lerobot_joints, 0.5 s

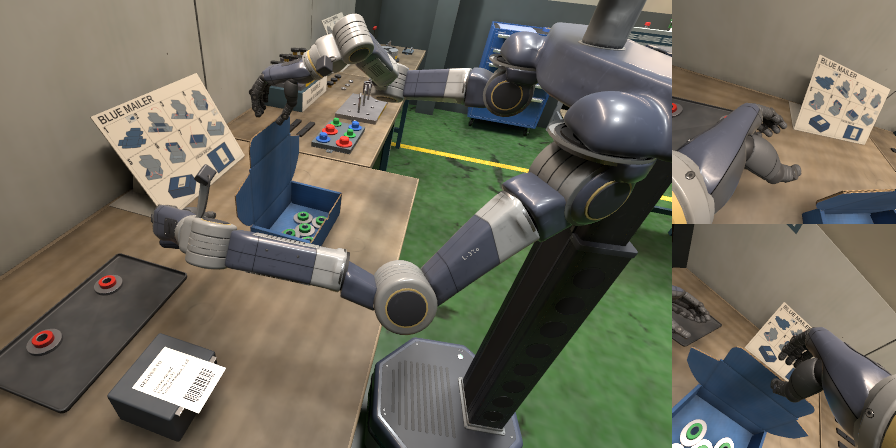R joints 19 83 -62 90 34 -90 54, 613 -59 1168, 28 0 -96, 96 0 28, 32, tips 15 23 124, 21 70 125, 4 70 125, -12 71 122, -28 73 109. L joints 22 56 -29 45 79 -54 9, 726 138 1016, 7 -86 -50, -100 -9 0, 64, tips 15 -8 124, 21 -87 125, 4 -87 125, -12 -87 122, -28 -89 109. Torso joints 621. Base. Camera 379 710 1481, 7 -79 -61, -99 -14 8
{"right_j1.pos": 19.2, "right_j2.pos": 82.6, "right_j3.pos": -61.9, "right_j4.pos": 89.6, "right_j5.pos": 33.8, "right_j6.pos": -89.6, "right_j7.pos": 54.4, "right_grip.pos": 33, "right_thumb_x.pos": 15.2, "right_thumb_y.pos": 23.2, "right_thumb_z.pos": 124.5, "right_index_x.pos": 20.9, "right_index_y.pos": 69.9, "right_index_z.pos": 125.2, "right_middle_x.pos": 3.9, "right_middle_y.pos": 69.9, "right_middle_z.pos": 125.2, "right_ring_x.pos": -12.4, "right_ring_y.pos": 70.7, "right_ring_z.pos": 121.6, "right_little_x.pos": -27.6, "right_little_y.pos": 72.6, "right_little_z.pos": 109.4, "left_j1.pos": 22.5, "left_j2.pos": 55.9, "left_j3.pos": -29.4, "left_j4.pos": 44.9, "left_j5.pos": 78.7, "left_j6.pos": -54.0, "left_j7.pos": 8.6, "left_grip.pos": 66, "left_thumb_x.pos": 15.1, "left_thumb_y.pos": -7.8, "left_thumb_z.pos": 124.2, "left_index_x.pos": 20.9, "left_index_y.pos": -86.5, "left_index_z.pos": 125.2, "left_middle_x.pos": 4.0, "left_middle_y.pos": -86.5, "left_middle_z.pos": 125.3, "left_ring_x.pos": -12.2, "left_ring_y.pos": -87.1, "left_ring_z.pos": 121.5, "left_little_x.pos": -27.8, "left_little_y.pos": -89.0, "left_little_z.pos": 109.3, "t1.pos": 620.9, "forward.pos": 0.0, "left.pos": 0.0, "turn_left.pos": 0.0}

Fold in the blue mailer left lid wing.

{"right_j1.pos": 20.0, "right_j2.pos": 78.1, "right_j3.pos": -64.9, "right_j4.pos": 91.0, "right_j5.pos": 29.7, "right_j6.pos": -87.0, "right_j7.pos": 55.9, "right_grip.pos": 19, "right_thumb_x.pos": 15.4, "right_thumb_y.pos": 30.6, "right_thumb_z.pos": 123.5, "right_index_x.pos": 20.9, "right_index_y.pos": 65.1, "right_index_z.pos": 125.2, "right_middle_x.pos": 3.9, "right_middle_y.pos": 64.1, "right_middle_z.pos": 125.2, "right_ring_x.pos": -12.4, "right_ring_y.pos": 63.0, "right_ring_z.pos": 121.6, "right_little_x.pos": -27.6, "right_little_y.pos": 64.9, "right_little_z.pos": 109.4, "left_j1.pos": 19.3, "left_j2.pos": 53.5, "left_j3.pos": -30.9, "left_j4.pos": 50.0, "left_j5.pos": 74.3, "left_j6.pos": -50.4, "left_j7.pos": 15.4, "left_grip.pos": 67, "left_thumb_x.pos": 15.3, "left_thumb_y.pos": -7.5, "left_thumb_z.pos": 124.2, "left_index_x.pos": 20.9, "left_index_y.pos": -86.7, "left_index_z.pos": 125.2, "left_middle_x.pos": 3.9, "left_middle_y.pos": -86.0, "left_middle_z.pos": 125.2, "left_ring_x.pos": -12.2, "left_ring_y.pos": -87.3, "left_ring_z.pos": 121.5, "left_little_x.pos": -28.0, "left_little_y.pos": -90.1, "left_little_z.pos": 109.3, "t1.pos": 620.9, "forward.pos": -0.1, "left.pos": 0.0, "turn_left.pos": 0.0}
